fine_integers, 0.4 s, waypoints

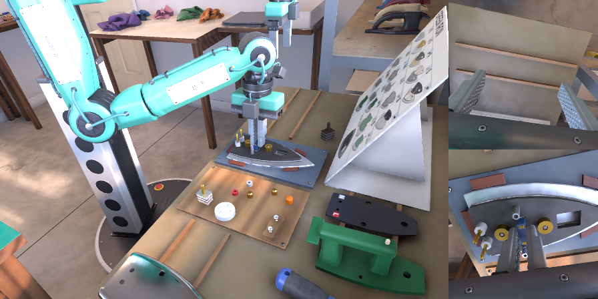R 465 -204 847, -3 -9 -100, 94 -35 0, 9. L 515 44 987, -1 0 -100, 33 94 0, 91. Base. Camera 528 -794 1254, -20 79 -58, 98 17 -11
46471,-20401,84715,25326,17602,-1134,926,51536,4421,98710,-5216,-30882,-11,9117,0,0,0

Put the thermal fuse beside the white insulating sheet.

46502,-20325,84338,25329,17615,-1124,805,51548,4410,98700,-5213,-30884,-23,9117,-5,0,0
